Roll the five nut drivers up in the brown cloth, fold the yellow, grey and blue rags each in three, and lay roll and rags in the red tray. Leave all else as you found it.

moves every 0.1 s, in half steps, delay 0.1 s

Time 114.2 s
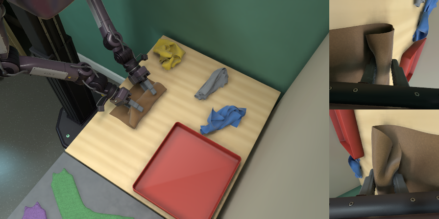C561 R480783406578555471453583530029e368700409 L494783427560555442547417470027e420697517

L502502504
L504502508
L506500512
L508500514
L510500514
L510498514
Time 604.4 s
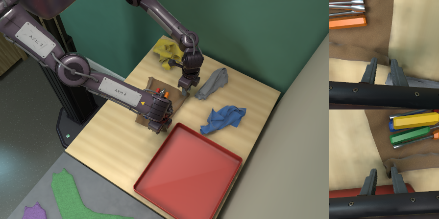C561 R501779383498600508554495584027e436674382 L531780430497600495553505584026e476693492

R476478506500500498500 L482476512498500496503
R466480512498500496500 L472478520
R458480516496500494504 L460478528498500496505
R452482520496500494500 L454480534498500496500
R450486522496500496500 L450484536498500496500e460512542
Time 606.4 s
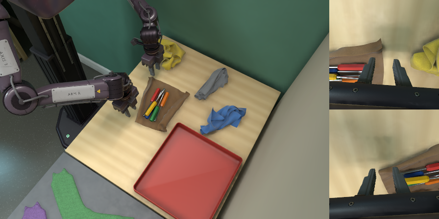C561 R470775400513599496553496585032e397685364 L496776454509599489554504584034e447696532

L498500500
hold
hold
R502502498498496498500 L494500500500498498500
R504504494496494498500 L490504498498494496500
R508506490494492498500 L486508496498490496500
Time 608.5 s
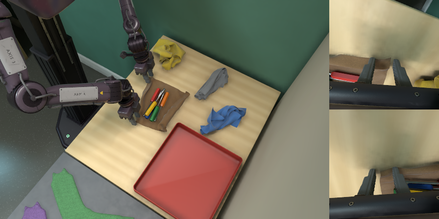C561 R475787396522596485532507594032e403683364 L489787451522596486533506594034e452694536

R498500500
R498500500500500500496 L498498500500500500493
hold
R500500502
L498500500
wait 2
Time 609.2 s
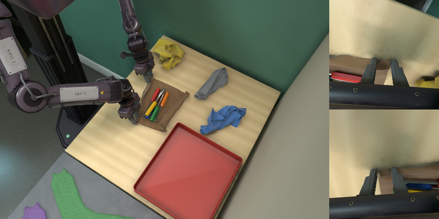C561 R476787396522596486532507594028e404683364 L489787451522596486533506594027e452694536

R498500500500500500494 L498498498500500500495
R498500502
R500500504500500500494 L496498496500500500494
R500500506 L496500496
R500498506500500500494 L496500496500500500494
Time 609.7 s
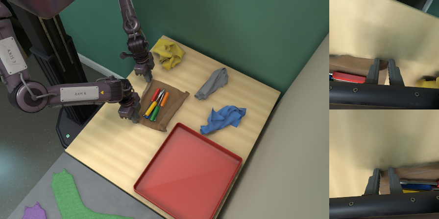C561 R476787397522596486532507594016e404683364 L489787450522597486533506594016e451694536

R500498506
R500498504500500500496 L498498498500500500496
L498498498
R498500502
L498500500500500500495
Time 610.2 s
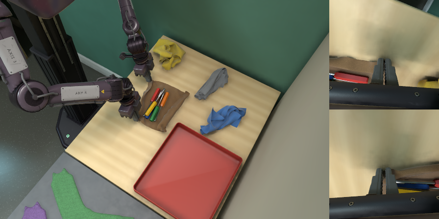C561 R476787398522596486532507594006e404684364 L488787450522597486533506594003e452694535

hold
hold
hold
L498498500
hold
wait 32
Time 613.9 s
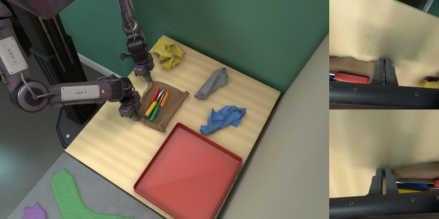C561 R476787398522596486532507594006e404684365 L488787449522597486533506594002e451694535

hold
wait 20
R498498502 L500498500
R498496502 L500496500
R496496500500500500490 L498496500
R494496500 L496496502500498500500
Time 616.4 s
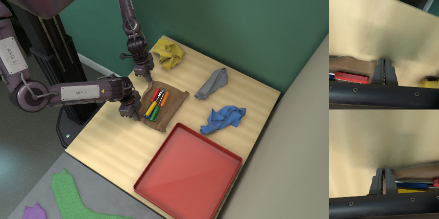C561 R476786398522597486532507594005e404684365 L489787449522597486533506594002e451694535

R494494500 L498496502
R496494502 L498494500
R496496502
R494496502 L498496502500502500500
R492496502500502500500 L498496502
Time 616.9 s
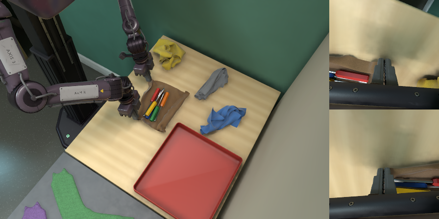C561 R475785398522597486532507594002e403684364 L488786449522597486532506595002e451694535

R492496504502504500500 L496496502500502498500e510498502
R490496504 L496496504502504498500
R490498504500502498500
R488498504500504498500 L496498502500502500500
R488496506 L494498502500504500500
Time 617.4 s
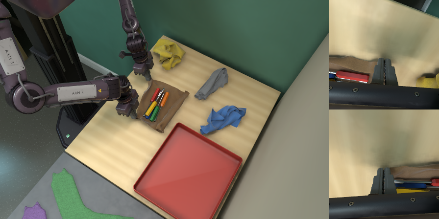C561 R473785399522597486534506594002e402684363 L488785450522597487534505594002e453694536

R488496506500502500500 L494496504
R486498506500502500500 L496496504500502500500
R484498506502504500500 L496498504500502500500
R484500506 L496498504
R486500506500502500500 L494496504500502498500
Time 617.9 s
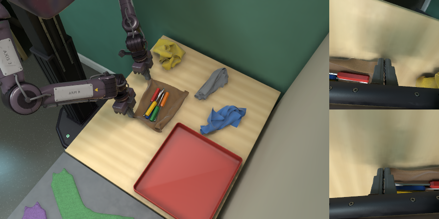C561 R470784401522597486537505593002e399684363 L487785451522597486537505593002e453693537

R488498506 L496498504
R492498504500502498500 L496498502502502500500
L498498502
hold
hold
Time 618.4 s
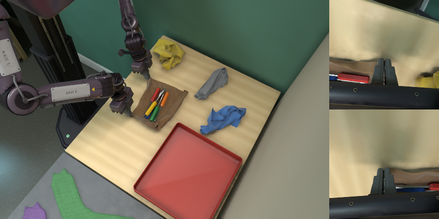C561 R468784401522596486539505592002e397684362 L487784451522597487538504592002e453693538

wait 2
R496498502
R494498502502500502500 L496500502500502502500
R492500504502502504500 L494500504
R490500506502502504500 L494498506502502502500
R488498508502502504500 L494498506504502504500
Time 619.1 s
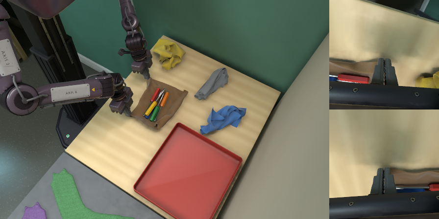C561 R467784402521597487539504592002e397684363 L486784452521597487539504592002e452693538

R488498508504502504500 L492498504504502504500
R488498508504504504500 L492498506504504504500
R488498506504504504500 L492498506502504504500
R488498508504502504500e504500502 L492498506502502504500
R488498508502502504500 L492498506504502504500
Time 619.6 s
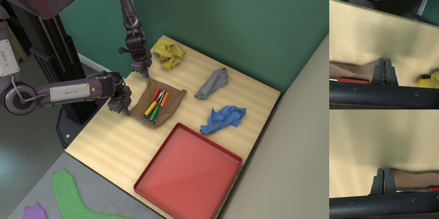C561 R464784404516598489541503591002e395685364 L485784453517598489541503591002e451693538

R490498508502502504500 L492498506504502504500
R490498508504502504500 L492500506502502504500
R488498508504504504500 L492500504502504504500
R486498508502504504500 L492498504504504504500
R488498506502502504500 L492498506504502504500
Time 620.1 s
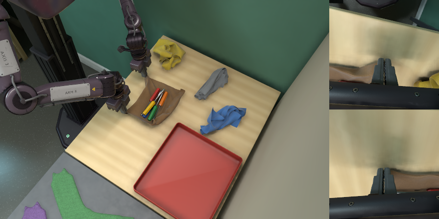C561 R461784406512599492543502590002e395686364 L483784455513599491543502590002e449693537

R488498506504502504500 L492498506502502504500
R488498508504502504500 L494498506502502504500
R488498508504502504500 L492498506504504504500
R488498508502504504500 L492498506504504504500
R488498506502504504500 L492498506504502504500
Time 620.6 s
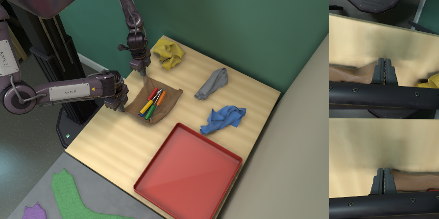C561 R459783407508599495545501589002e394687366 L481784456509599494546501589002e447694536

R490498506504502504500 L492500504502502504500
R490500506504502504500 L494500504502502504500
R492500506502502504500 L494498504502502502500
R492498504 L496498504502502502500
hold
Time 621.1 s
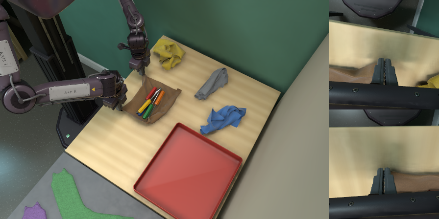C561 R456783409505600497547500588002e394688367 L480784457505600496547501588002e444695535

hold
hold
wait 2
L498496500
R498496500500502500500 L500494500
R498494498 L500490500
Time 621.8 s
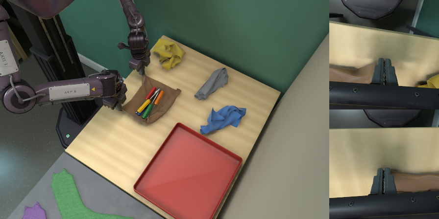C561 R456783409504600497547501588002e393688367 L480783457504600497548501588002e444695535

R498494498500502500500 L502486502498502500500
R498494498 L502484502
R498492498500502500500 L504486500498502500500
R500490496500504500500 L504484498498502502500
R502490496 L504484498500502502500
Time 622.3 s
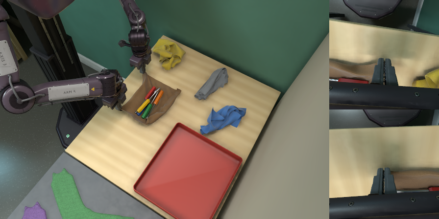C561 R456781408504600497549501587002e393688367 L481780457504600495549502587002e442695535

R500492498500502500500 L504484498500504500500
R502490498500502498500 L504484498
R502488496500502500500 L504484498498502502500
R502488496500502500500 L506486498
R504488496502502500500 L506486498500502502500
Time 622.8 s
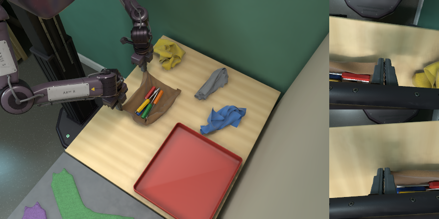C561 R457779407504600497551500586002e392688366 L483776456502600494551504586002e439695533

R506488496502504500500 L508484496
R506488494 L510484494500502500500
R506488496500502502500 L508486494500504500500
R508488494500502502500 L508486496500504502500
R508488494 L510486494
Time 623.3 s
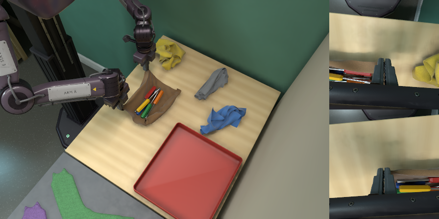C561 R459776406503600498553500585002e393688366 L485772455501600494553504585002e437697529

R508488494 L510486494
R508490496500500502500 L510488492500500502500
R508490496 L510488492
R508490496502502502500 L512488492
R508492494 L514488492500500502500
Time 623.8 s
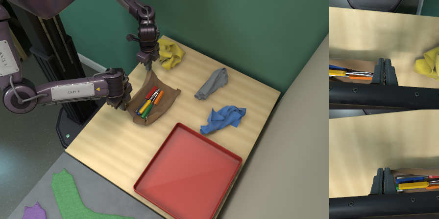C561 R462773404502600498553500584002e396688367 L488769453499600494553506584002e434699522

R510492492 L514490492
R510492492500500502500e518494496 L514490492
R510492494 L514490492502500502500
R510492494 L514490492
R508492494502500500500 L512490490
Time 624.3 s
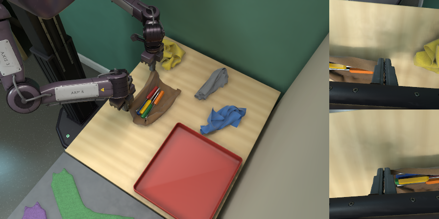C561 R465771402501600499554500584002e399687367 L493766450497600494553506584002e434700514

R506494496 L508492494500500500500
R504496498500500502500 L506496496
hold
hold
hold
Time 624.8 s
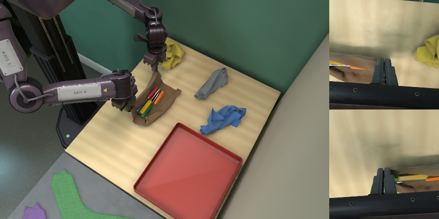C561 R466770401500600500554500584002e401687367 L495765449497600494553506584002e435701510

R498498500
R500498498 L500496500500500502500
R502498498502500500500 L504496498
R504496496502500502500 L508496496502500504500
R506494494502500504500 L510496496504500504500
R510494494504500506500 L512496492504500506500
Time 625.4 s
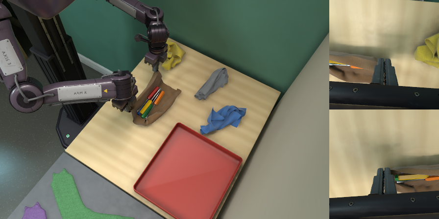C561 R467770400499600501554500584002e402686367 L496765448495600495553507584002e435701507

R510494494504500506500 L512498494504500506500
R508496494504500506500 L512498492504500506500
R508496494504500506500 L512496492504502506500
R510498494504500506500 L510496492502502506500
R510498494504500506500 L512498494504500506500
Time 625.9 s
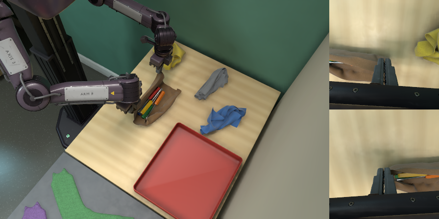C561 R470769398493600505554500584002e407685368 L500764446489599499553507584002e438701498

R510498494502500506500 L512500492504500506500
R512500492502500506500e530486500 L514500492504500506500
R512500492504500506500e532482496 L514500492504500504500
R512500490504500506500e532482500 L512500492504500504500
R512502492504500506500e530486506 L512502492504500506500
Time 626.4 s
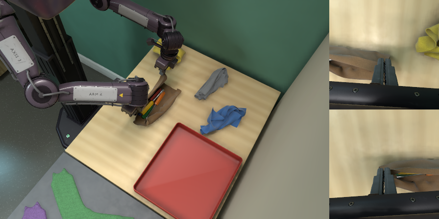C561 R474769396487599508553500585002e414683369 L504764443483599502553507585002e443701492

R512502492504500504500 L514502490504500506500
R510504492504500506500 L514504490504500506500
R512504492504500506500 L514504492502500506500
R510504494502500506500 L512504494502500506500
R508504494502500504500 L512504492504500504500
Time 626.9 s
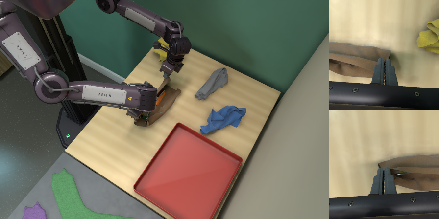C561 R477771394482598512553499585002e422680371 L508766441477597506552507585002e451699487

R506504496504500504500 L510506492504500504500
R506504496504500506500 L510506494504500506500
R506504494502500506500 L510506494504500506500
R506504496502500504500 L510508494504500504500
R506504498504500504500 L508510496502500504500
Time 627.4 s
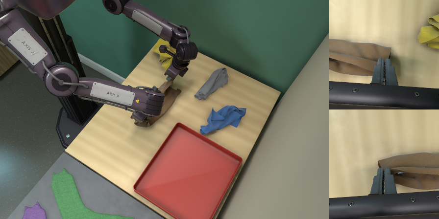C561 R480772392476596515553500585002e429677375 L511768438472595509552507585002e458697484

R504506498504500506500 L506510496502500504500
R504506498502502506500 L506510494502500504500
R506504496502502504500 L508512494504500504500
R510502490e544470544 L508512496504500504500e544480488
R500504496502500502500e538472540 L506510498502500504500
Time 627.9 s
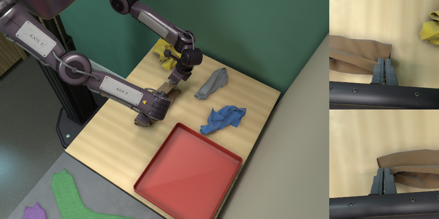C561 R482775391472594518554500584002e438672383 L514771437467594512552507585002e466695482

R490504508502498504500e518486522 L502506498502500504500
R488502506502498504500e500500502 L498504498
Re496502496 L498500500
hold
hold
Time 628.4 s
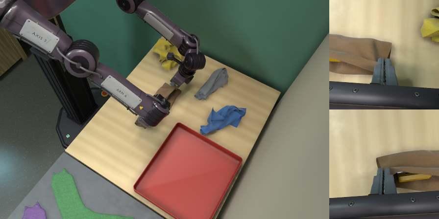C561 R483776391469593520553500585002e442669388 L515774436465593514552507585002e471693481

hold
hold
hold
R494496502e500500498
R494498502e498502498
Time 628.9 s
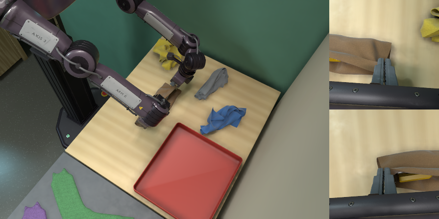C561 R483776391469593520553500585002e442669388 L515774436465593514552507585002e471693481

R494502502500502500500e498502500
R494504500e498502500
Re498502500
R494500502500500500510e496504498
R494498502500500500507e494506498
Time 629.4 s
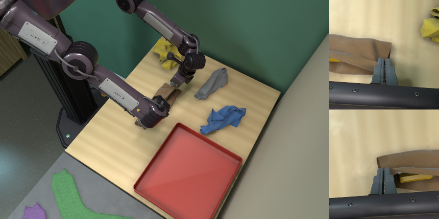C561 R483777391469593520554500584002e441671387 L515774436465593514552507585002e471693481

R492496498500500500511e494506496
R492496496e494506496
R490496496500500500509e492506496
R490496496e492506496
R492496496498500500516e492506496
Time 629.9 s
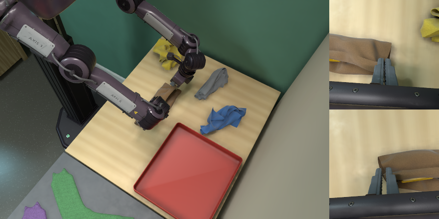C561 R482778390468593520554500584007e438673386 L515774436465593514552507585002e471693481

R492496496e490510496
R490494494498500498504e486512492
R490490492498500496500
R490488492498500496503
R492486494498500496500
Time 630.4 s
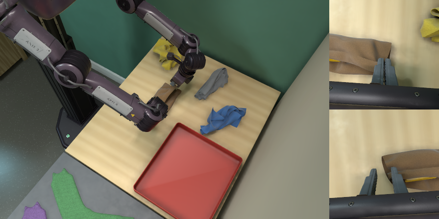C561 R481777388469593519554500584027e434677384 L515774436465593514552507585002e471693481

R494486496498500494500
R498488496494500492500
R498488498492500490500
R498488500494500488500
R500488498494500488500
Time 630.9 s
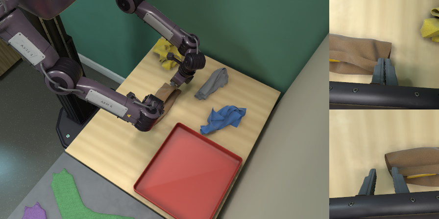C561 R481774386476596515554500584030e426683381 L515774436465593514552507585002e471693481

R502488496492500488500
R504488496492500488500
R504490496492500490500
R506490498494500490500
R504492498496500492500
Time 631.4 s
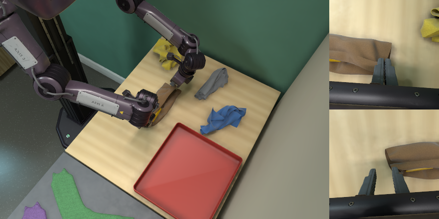C561 R482771385487599508554500584030e417687379 L515774436465593514552507585002e471693481

R502492498496500494500
hold
hold
hold
L498498500498504502500
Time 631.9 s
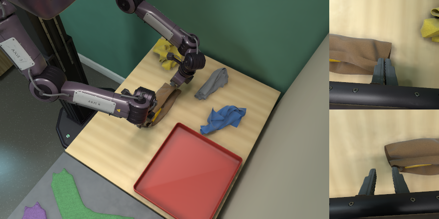C561 R483770385491599505554500584030e414689379 L515774436465593514552507585002e471693481

L498498500496508502500
L498498500494514502500
L498498500494520500500
L500498498492522500500
L500498498492524502500
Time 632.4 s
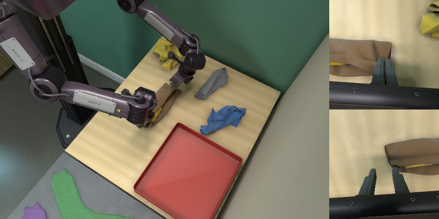C561 R483770385491599506554500584030e414689379 L515774436465593514560510579002e472692481

L498498498492524504500
L498498498490524502500
L500498498490524502500
L498500498492524502500
L500500498492524502500
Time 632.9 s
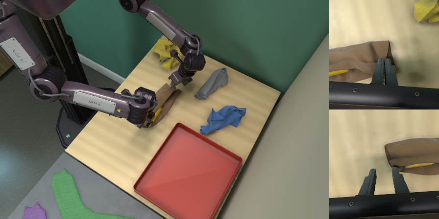C561 R483770385491599506554500584030e414689379 L516774435467593514576518563002e474691480

L500498498490524502500
L500498500490522502500
L500500500492522502500
L500500498492524502500
L500498496492524502500
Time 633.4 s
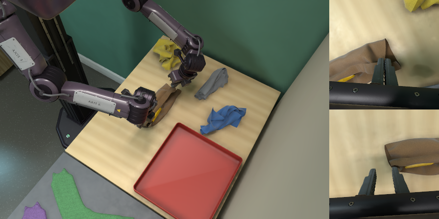C561 R483770385491599506554500584030e414689379 L516774434468594514587524543002e477690480

L500500498492524500500
L500500498492524500500
L500500498492524500500
L502500498490524502500
L502500498492524502500
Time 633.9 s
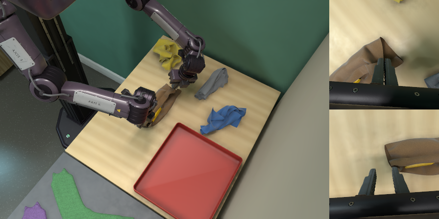C561 R483770385491599506554500584030e414689379 L517775433470594514594527519002e480688480

L500502498492524500500
L500502498492524500500
L502502498492524500500
L502500498492524500500
L502502498492522502500
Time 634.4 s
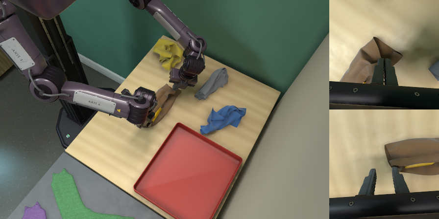C561 R483770385491599506554500584030e414689379 L518776432473595513596528495002e482687480

L502502498492522502500
L502500498492520500500
L500500498494516500500
L498500500496512500500
hold
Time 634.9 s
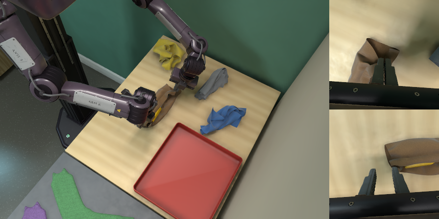C561 R483770385491599506554500584030e414689379 L519777431474596512593528475002e485685480

hold
hold
L498496502502496500500
L496496504504490500500
L494494504506482500500
